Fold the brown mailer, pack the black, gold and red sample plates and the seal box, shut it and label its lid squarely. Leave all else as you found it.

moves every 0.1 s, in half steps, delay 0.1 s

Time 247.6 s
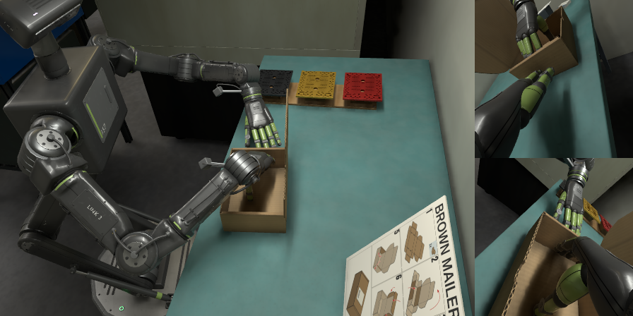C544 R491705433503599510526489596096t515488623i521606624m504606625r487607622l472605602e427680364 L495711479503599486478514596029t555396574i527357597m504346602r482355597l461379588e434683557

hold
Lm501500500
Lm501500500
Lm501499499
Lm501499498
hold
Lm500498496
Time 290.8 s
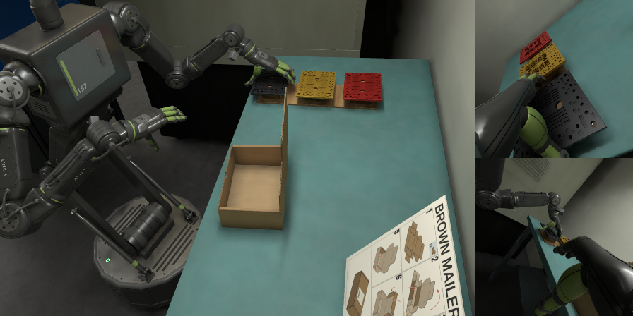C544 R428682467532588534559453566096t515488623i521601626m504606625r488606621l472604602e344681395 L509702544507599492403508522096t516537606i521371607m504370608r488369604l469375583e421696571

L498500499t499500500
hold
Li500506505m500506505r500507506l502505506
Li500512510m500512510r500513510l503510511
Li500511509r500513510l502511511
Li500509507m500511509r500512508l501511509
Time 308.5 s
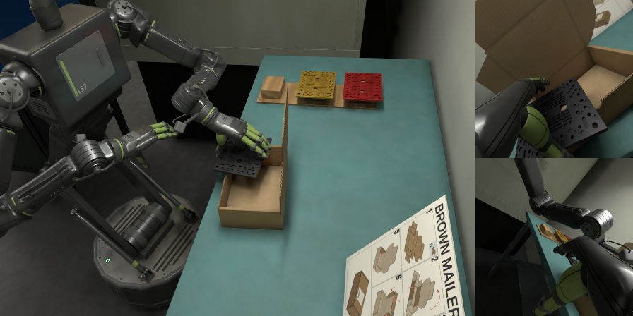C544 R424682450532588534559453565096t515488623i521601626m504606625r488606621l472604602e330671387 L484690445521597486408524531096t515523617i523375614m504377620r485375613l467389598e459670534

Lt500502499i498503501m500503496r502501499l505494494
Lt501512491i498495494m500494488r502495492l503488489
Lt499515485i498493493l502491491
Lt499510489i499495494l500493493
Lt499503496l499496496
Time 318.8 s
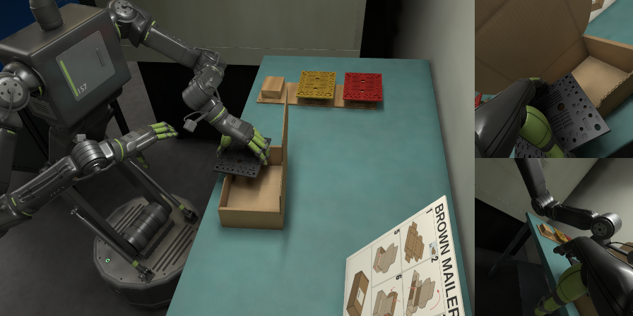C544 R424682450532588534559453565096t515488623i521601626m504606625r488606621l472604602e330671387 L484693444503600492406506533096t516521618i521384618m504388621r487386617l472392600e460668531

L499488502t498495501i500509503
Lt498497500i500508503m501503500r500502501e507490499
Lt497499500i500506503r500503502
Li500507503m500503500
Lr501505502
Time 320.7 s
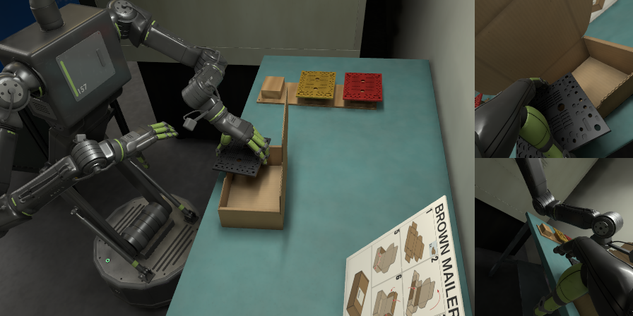C544 R424682450532588534559453565096t515488623i521601626m504606625r488606621l472604602e330671387 L484692444503600492406505533096t517522617i521384618m504388621r487386618l472392600e461667531

Lt496494502i500513505m500506501r500507503
L500494504t496493502m500507501
L500486504t496494502
L499476502t497496501i500510503m500506501r501508503
L498472495500498500500t497497501i500509503m500505501
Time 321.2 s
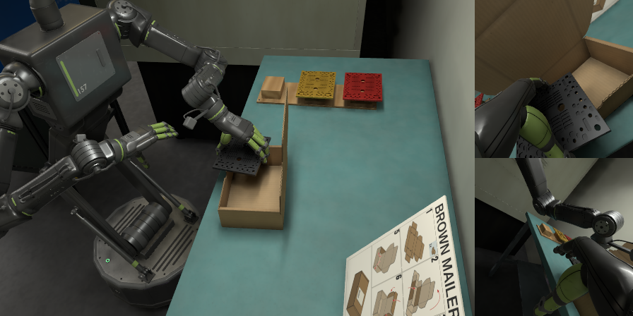C544 R424682450532588534559453565096t515488623i521601626m504606625r488606621l472604602e330671387 L484690445503600492406505533096t516521618i521385618m504389622r487387618l472392600e461667531

L500474488500496500500t498498500i500508503m500504500
L501482478501492498500i501509504m500504501
L500488468499490497500t496497501i501511504m500505501
L500492463499488497500t495495502i501513505m500506501r501509503
L500492463499488497500i500513505m500507501
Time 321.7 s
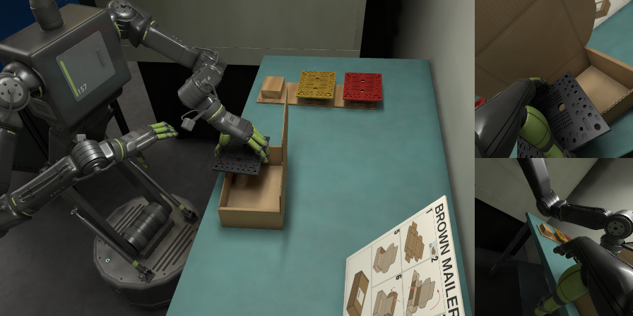C544 R424682450532588534559453565096t515488623i521601626m504606625r488606621l472604602e330671387 L485686438504600492404506527096t517522617i522385618m504389622r488387619l472392600e460664524

L501492462499488497500
L501492462499486497500t497495501i500510504m500505501
L501492462499486497500t497497501i500509504m500504501r500508503
L499494465499488497500t497498500i500508503m500503500r500507502
L500494479t497499500m500502500r500505502
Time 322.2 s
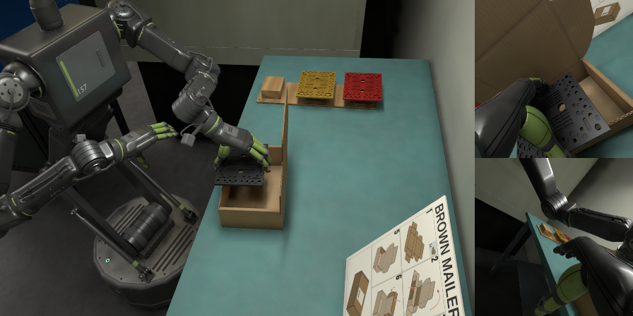C544 R424682450532588534559453565096t515488623i521601626m504606625r488606621l472604602e330671387 L485685427507599493401508515096t517522617i521384619m504389622r487387619l472392600e456661510

Lt496500500i501507503m500500499
Lt496499500i501509504m500503500
Lt496497501i501512504m500505501r501508502
L503496504t497496501m500506501
L521498500503504499500i500512504
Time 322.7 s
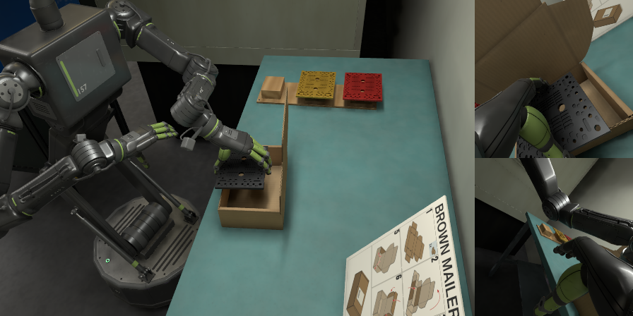C544 R424682450532588534559453566096t515488623i521601626m504606625r488606621l472604602e331671387 L485685425508599493401509513096t516522617i522385619m504388621r488387618l472392600e455660507

L539502499505506498500t497495501r500506502
L535516499503504499500m500506501
L520530502500502500500t496496501
L507540504
L501546503e494514503
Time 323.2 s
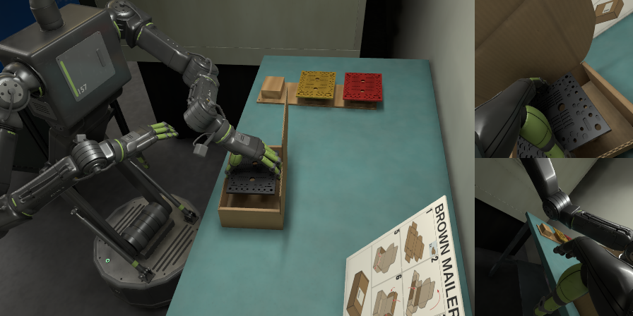C544 R424682450532588534559453565096t515488623i521601626m504606625r488606621l472604602e330671387 L493691424508600495402508516096t517521618i522385618m504389621r487387618l472392600e455659507

L499552502e492516502
L501552503500500500500e490518501
L498546504501500503500t496497501i500511504m500505501r501506502e489514499
L498536504501500507500
L501526503500500512500
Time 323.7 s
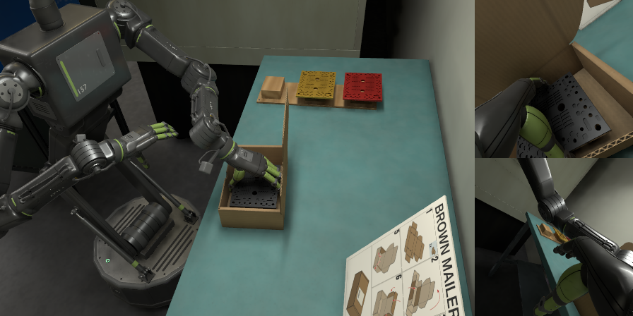C544 R424682450532588534559453565096t515488623i521601626m504606625r488606621l472604602e330671387 L493705424506600495402507516096t517522617i522385618m504389621r488387618l472392600e453664508

L501520503501500514500t497497501
L499510502m500503501
Lt497495502i500512505r501507502
Li500513505m501505502
hold
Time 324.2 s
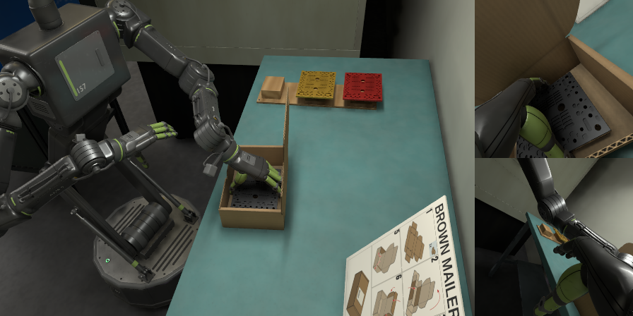C544 R424682450532588534559453566096t515488623i521601626m504606625r488606621l472604602e330671387 L493707424502600496401502516096t516522617i522385619m504388621r488387618l472392600e452664506

L500512504t497495502i500510503m501503501r500505502
Lt498498501i500503501m500501500r500502501
Lt500501500i500499499m500498499r500499499l500499499
Lt501502498i500498498m500497498r500498498l500498498
Lt500502498i500499499
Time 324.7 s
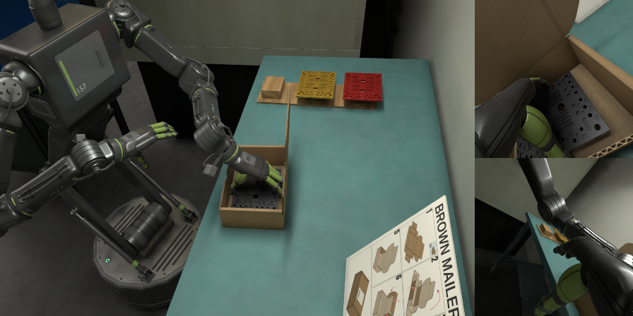C544 R424682450532588534559453565096t515488623i521601626m504606625r488606621l472604602e331671387 L493707424502600496401503516096t516523618i521383617m503388620r487385617l472392600e452664506

hold
hold
L499508506t501504499m500498500r501501501
Lt501504498
Lt501505498i501502502r501502501
hold
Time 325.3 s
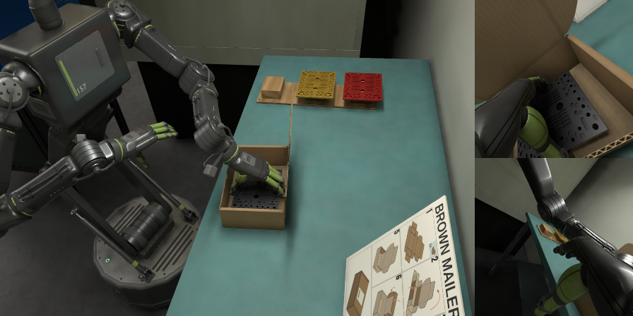C544 R424682450532588534559453565096t515488623i521601626m504606625r488606621l472604602e331671387 L493708424502600496401502516096t516522617i521381616m503386619r488383616l473393600e452664506

Lt501509495i501500500m500495498r501500499l499494495
L499506506t500510494m500494497
L497502505t500511493i500500499m500493497r501500499
L497498505t500513492r500499499
L497494505t500515491m500492497r499499500
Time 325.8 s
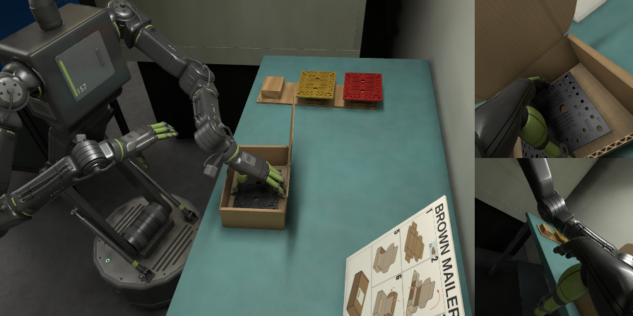C544 R424682450532588535559453565096t515488623i521601626m504606625r488606621l472604602e331671387 L493708424501600496401502516096t516521618i522381616m504386619r489383615l473390598e452664506

L497488505t499509495i499502501m500495499r499503503l499499499
L497480505t500499500i499506503m500498500
L498472504t502489504i499510505m499500500
L498470504t502489504i500509504m499502500r500504501
L496482503t500494502i500502501m500499499r500496496l499491492
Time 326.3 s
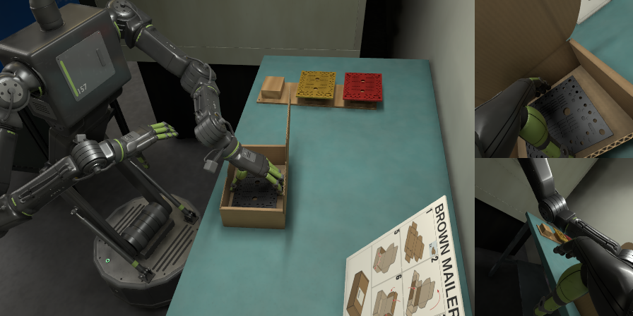C544 R424682450532588534559453565096t515488623i521601626m504606625r488606621l472604602e330671387 L493704424499600496401500516096t516515620i521388619m504386619r488385618l473392599e453663507

L499494502t496514493i500490495m500493497r500493495l500493494
Lt497516493
Lt498512494l499496497
Lt499509495m500495498
Lt501510494m500494497l499496497
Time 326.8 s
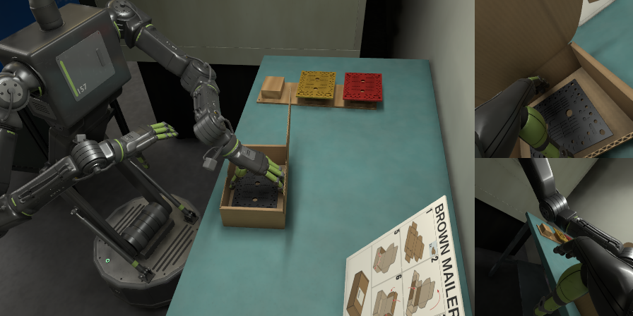C544 R424682450532588535559453565096t515488623i521601626m504606625r488606621l472604602e330671387 L493703424500600496401500516096t514519618i521380615m504383618r488379613l473386595e453662507

L498496504t502508496i500504502m500499501r500503502l500504503
L498494504t502504499i500505504m500502503r500504503l500505504
L498490504t502505498r500504503
L498486504t501502500i500504503m500502502r500504503
L496478503t500499501
